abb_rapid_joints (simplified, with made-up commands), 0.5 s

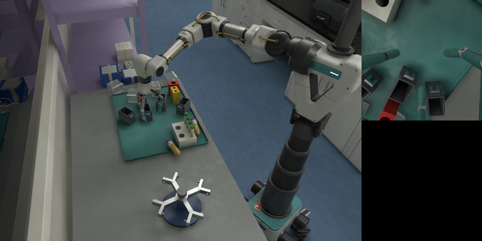R joints 38 88 -54 98 87 -74 35, 413 -632 122, 0 1 -100, 90 -43 -1, 93, tips 0 -53 200, 46 26 199, -46 27 199. Torso joints 445. Base. Camera 1022 299 1054, -50 -56 -66, -75 66 1
MoveAbsJ [38.2,88.4,-54.0,97.7,86.6,-74.2,34.7], v10, fine, tool0;
g_MoveTo 93.4;
Set_thumb [0.0,-53.3,199.6];
Set_index [45.9,26.4,199.4];
Set_middle [-45.8,26.7,199.2];
Set_torso [444.6];
Set_base [0.0,0.0,0.0];

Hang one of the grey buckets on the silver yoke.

MoveAbsJ [35.6,90.5,-54.8,83.9,92.5,-70.4,18.0], v300, fine, tool0;
g_MoveTo 93.5;
Set_thumb [0.0,-52.9,199.5];
Set_index [46.0,26.3,199.3];
Set_middle [-46.1,26.9,199.2];
